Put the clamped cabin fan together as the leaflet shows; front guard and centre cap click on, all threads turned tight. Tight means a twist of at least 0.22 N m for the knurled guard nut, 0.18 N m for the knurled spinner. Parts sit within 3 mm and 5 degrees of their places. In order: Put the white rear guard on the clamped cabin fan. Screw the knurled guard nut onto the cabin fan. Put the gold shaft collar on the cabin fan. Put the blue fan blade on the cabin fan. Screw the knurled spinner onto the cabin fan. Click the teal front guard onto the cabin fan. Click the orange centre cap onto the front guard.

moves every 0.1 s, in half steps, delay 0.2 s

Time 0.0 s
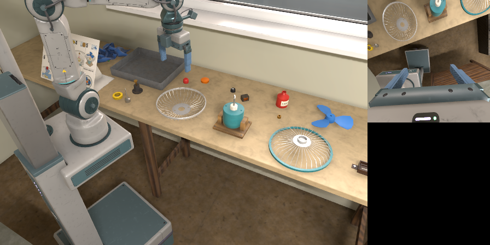C542 R489639483500600500572500430110e403571467

hold
B500500497
B499500488
B498500475
B496500461
R501500498 B495500449
B494500439
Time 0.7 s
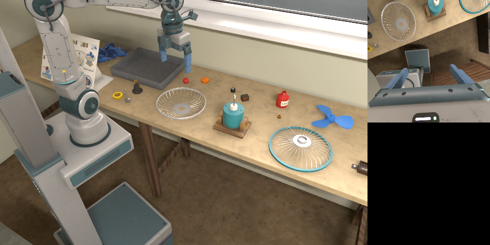C542 R489639480500600500570500428110e403571466

R499500497 B494500430
B493501424
B493501419
R501500498 B493501416
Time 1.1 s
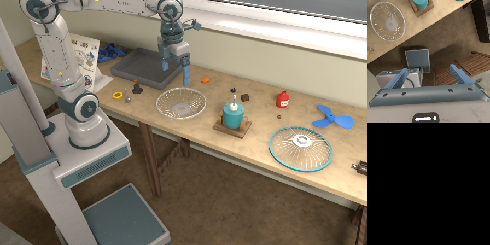C542 R488639459500600500555500417110e401571461

B493501415
B492501416
B492501419
B493501425
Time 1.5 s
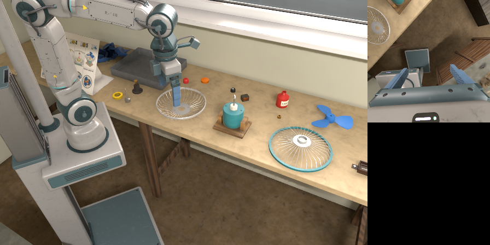C542 R483639434500600500535500406110e398571456

B494501432
B495500442
R500500502 B496500452
B497500464
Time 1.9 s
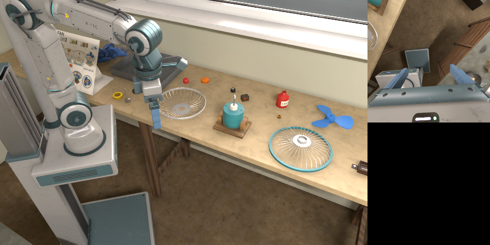C542 R474639415500600500517500401110e395571454

B498500476
hold
R500498502 B508500498
B523500501
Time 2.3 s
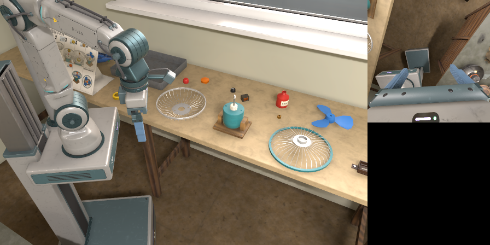C542 R467639405501600500506500400110e393571452

B539500500
R508504500 B547500499
B543500499
B529500499
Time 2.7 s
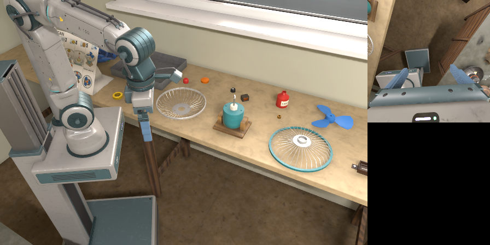C542 R474638406501600500506500400110e400571452

hold
hold
hold
hold
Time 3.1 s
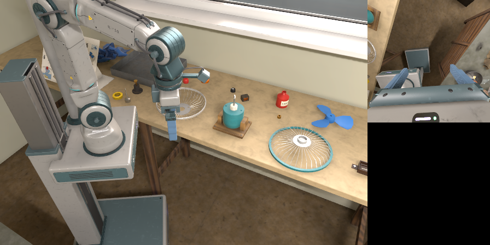C542 R488639406500600500505500400110e414571453

hold
hold
hold
hold
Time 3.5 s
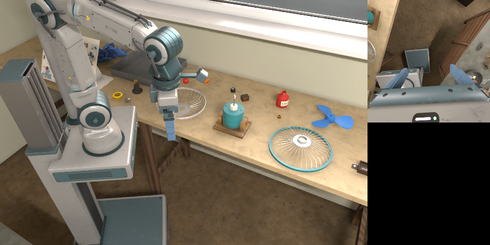C542 R487639406500600500505500400110e413571453

R513514524500500500460
R524530550500500500460
R535546577500500500460
R539554588500502500460
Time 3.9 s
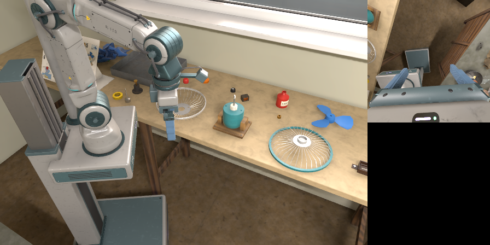C542 R488640409501600500505500400092e413571453

R541558596500502500462
R541560598500502500500
R537560599
R535560599500502500500
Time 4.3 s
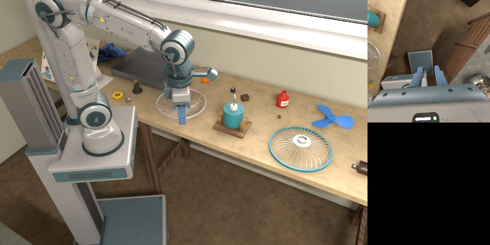C542 R495650424500600500505500400030e415571454

R531560598
R530560600502502500500
R523562599502502500500
R519562600
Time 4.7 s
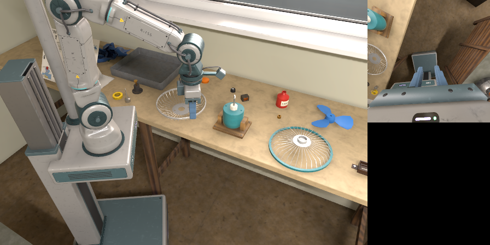C542 R503662444500600499503499400030e423571459

R513562601500502500500
R508562602
R501564602500504498500
R493564601
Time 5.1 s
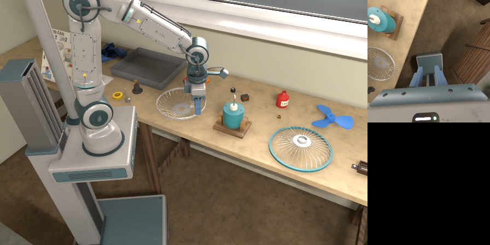C542 R508676467499600499502500400030e433573467

R484562599502502500500
R474562599502502500500
R466562596e516514552
R455560594500502500500
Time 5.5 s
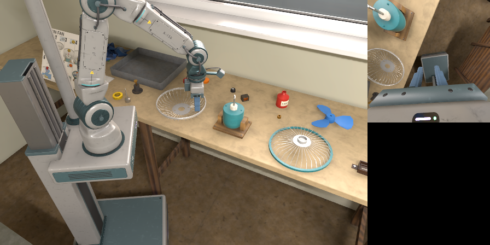C542 R507687484500600499500499400030e438575474

R452560591
R452562589
R454564588502502500500
R455566584
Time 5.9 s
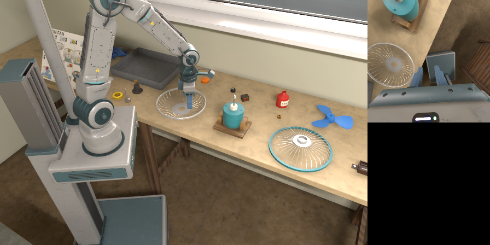C542 R499700504500600499499499400030e442578485

R464562566
R474554546
R487534525
R496516509
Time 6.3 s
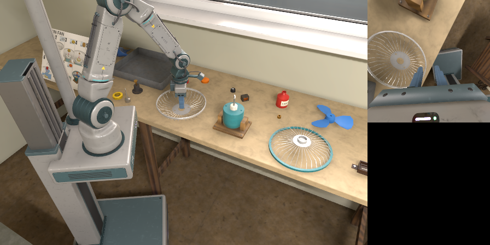C542 R491713520500600499498499400030e445583497

R500504500
hold
R500500500
R500500500
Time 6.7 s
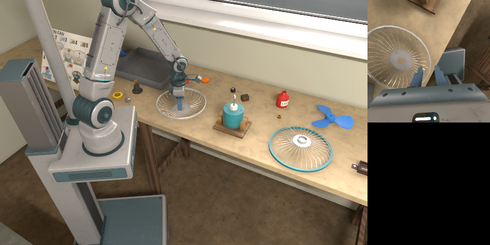C542 R489717523500600500498500400030e447586500

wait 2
R498522498
R497544496
R495562495
R495564495
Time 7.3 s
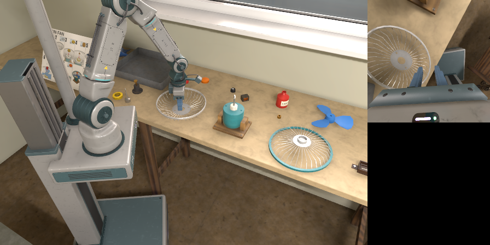C542 R489719523500600500498500400030e448586501

R495556495
R498544498
R500526500500502500500
R500514500
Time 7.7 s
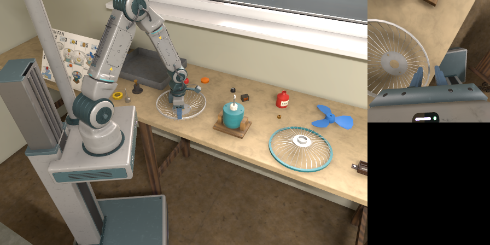C542 R488731522500600500498500400030e455593506

hold
hold
hold
R500500500500500500470
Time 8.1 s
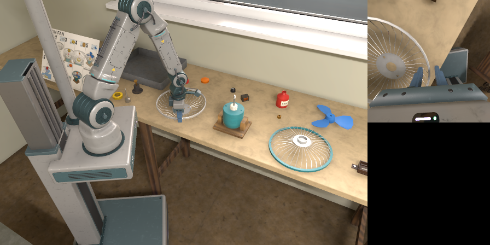C542 R488735522500600500497500400030e458595508

hold
hold
hold
hold
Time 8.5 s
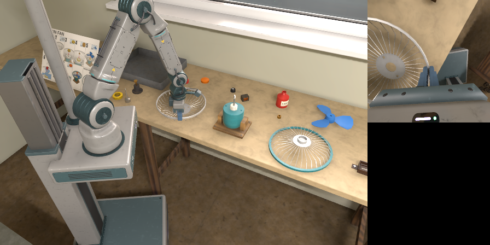C542 R488735523500600500497500400004e458595508

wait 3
R503474495500500500500
R507444493500504500500
R517412482500514500500
R525398473500524500500
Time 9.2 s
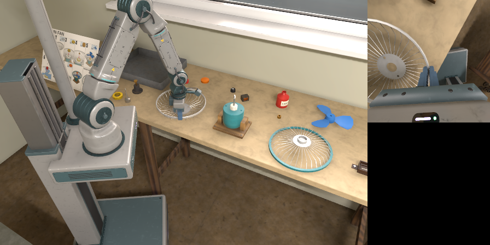C542 R489732522500600499497499400004e457595507

R534390465502532500500
R536392465502536500500
R536398465500540500500
R539404468500540500500
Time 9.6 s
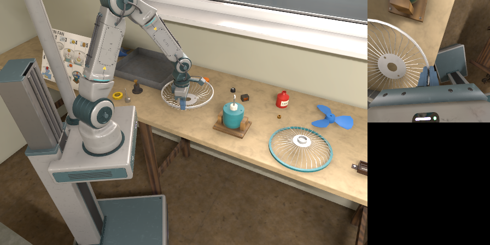C542 R494709515500600500476500403004e444582494

R541412470500540500500
R547420470500540500500
R557432469500540500500
R568442464500540500500
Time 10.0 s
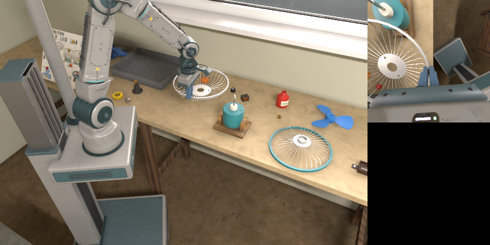C542 R502691509500600500449500414004e438577486

R583456457500538498500
R593474455500536498500e543520522
R582500462502526498500e550526527
R561516470502514500500
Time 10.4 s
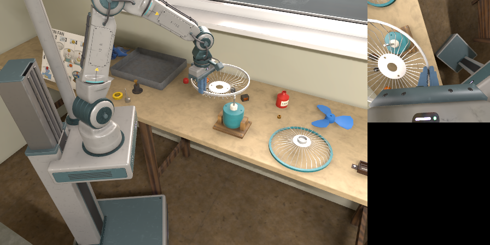C542 R516682502500600499430499428004e441578486

R531518482
R511510494
R500504502500500498500
R498502502
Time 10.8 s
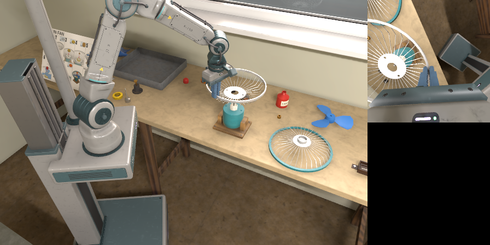C542 R526684496499600500424499435004e450583490

hold
R500500498502500498500
hold
hold
